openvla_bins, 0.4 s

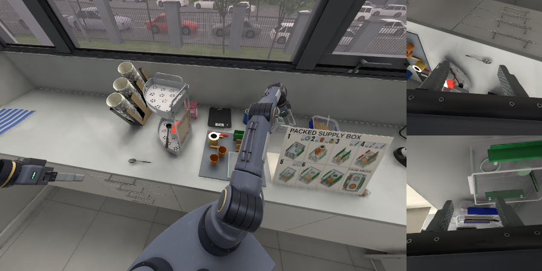R 519 -108 858, 58 61 54, 17 -74 65, 70. L -443 141 453, 33 34 88, -94 10 32, 80. Base. Head -35 49. Camera 696, 0 -66 -75

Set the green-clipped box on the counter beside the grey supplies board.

131 146 146 129 128 128 61 124 133 143 146 164 197 185 128 128 128 128 128
